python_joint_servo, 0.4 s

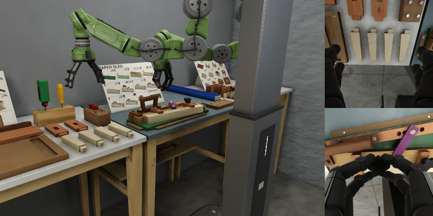R joints -44 -16 79 47 124 142 -93, 382 96 174, 0 -1 -100, -14 -99 1, 9, tips 19 -13 144, 18 12 144, -18 17 146, -18 -18 146. L joints 45 2 73 43 74 -164 119, 409 529 244, 0 0 -100, 0 -100 0, 126, tips 18 74 147, 18 -74 147, -18 -74 147, -18 74 147. Torso joints 836. Base. Camera -595 1023 436, 70 -66 -27, -69 -73 1
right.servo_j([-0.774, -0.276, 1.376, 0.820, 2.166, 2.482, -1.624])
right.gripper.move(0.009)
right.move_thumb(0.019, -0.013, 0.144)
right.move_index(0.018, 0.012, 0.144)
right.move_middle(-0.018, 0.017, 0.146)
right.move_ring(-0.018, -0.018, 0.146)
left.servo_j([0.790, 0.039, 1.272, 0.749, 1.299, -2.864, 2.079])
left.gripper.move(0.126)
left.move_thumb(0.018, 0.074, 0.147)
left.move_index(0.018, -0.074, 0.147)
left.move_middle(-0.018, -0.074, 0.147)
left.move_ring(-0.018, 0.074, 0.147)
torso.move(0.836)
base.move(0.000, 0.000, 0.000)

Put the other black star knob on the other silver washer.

right.servo_j([-0.934, -0.153, 1.296, 0.736, 2.232, 2.406, -1.758])
right.gripper.move(0.000)
right.move_thumb(0.019, -0.009, 0.143)
right.move_index(0.018, 0.005, 0.142)
right.move_middle(-0.018, 0.004, 0.141)
right.move_ring(-0.018, -0.005, 0.141)
left.servo_j([0.789, 0.037, 1.274, 0.748, 1.299, -2.864, 2.080])
